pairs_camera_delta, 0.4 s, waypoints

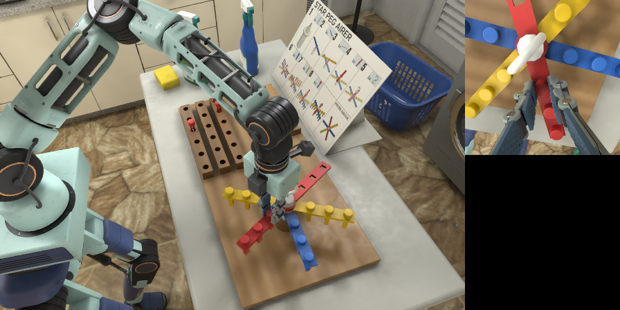R 86 127 812, 7 64 76, 70 51 -50, 19. Base. Camera 843, -8 -65 -76

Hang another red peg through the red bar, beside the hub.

position x=+0 y=+2 z=+2 rotation rx=+0.0 ry=+0.1 rz=-0.1 grip=-19 | base forward=+0 left=+0 turn_left=+0.0
